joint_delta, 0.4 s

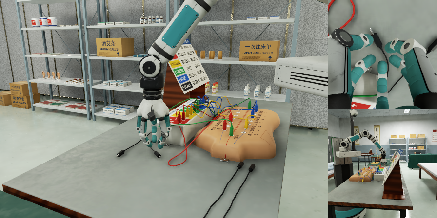R joints -62 56 85 0 38 44, 343 529 50, 0 0 -100, 95 30 0, 37, tips 0 -38 147, 20 -6 146, 12 17 147, -12 17 147, -20 -7 147. Torso joints 767. Base. Camera -458 756 395, 91 -30 -27, -32 -95 -1

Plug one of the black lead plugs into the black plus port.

R500504501500496529501t500497500i500500500m500500500r500500500l500500500 B500500500
